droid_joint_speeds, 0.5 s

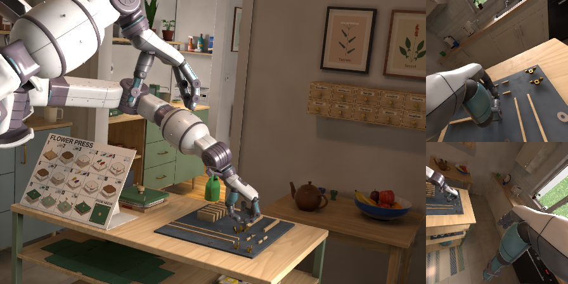R joints 96 105 -40 124 -79 88 -157, 392 -515 532, 1 -1 -100, 100 0 1, 119, tips 21 -14 152, 30 130 154, 6 130 155. L joints 103 20 -111 78 67 -37 42, 831 -71 60, 1 0 -100, -84 54 -1, 1, tips 24 -41 133, 27 -71 135, 9 -56 81. Torso joints 533. Base. Camera 68 -1783 687, 34 92 -18, 94 -33 8

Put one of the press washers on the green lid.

[0.00, 0.01, -0.01, 0.00, 0.00, -0.01, -0.01, 0.00, 0.000, 0.000, 0.000, 0.000, 0.000, 0.000, 0.000, 0.000, 0.000, 0.11, 0.45, -0.05, 0.46, -0.11, -0.01, 0.05, 1.00, 0.000, 0.000, 0.000, 0.000, 0.000, 0.000, 0.000, 0.000, 0.000, 0.000, 0.000, 0.000, 0.000]
